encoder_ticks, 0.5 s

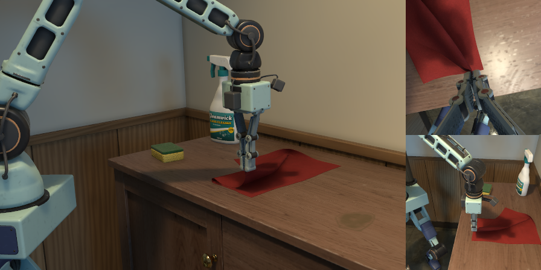R joints -24 26 -2 95 1 58 -25, 495 200 77, 0 0 -100, 73 -68 0, 2. Torso joints 281. Camera 568 -978 429, -14 96 -24, 99 13 -5
1770,2349,2029,3133,2061,2711,1767,2,281

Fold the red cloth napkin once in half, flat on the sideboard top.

1798,2402,2028,3143,2065,2648,1736,4,281
